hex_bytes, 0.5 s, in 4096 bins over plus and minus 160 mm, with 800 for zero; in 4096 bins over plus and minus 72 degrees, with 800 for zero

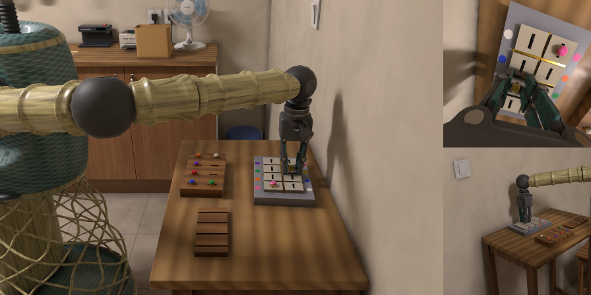R 189 519 932, 0 100 0, -100 0 7, 25. Camera 571, 0 45 89, 100 0 0

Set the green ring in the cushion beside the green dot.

8498CC6CE7FD7FE7ABBA3
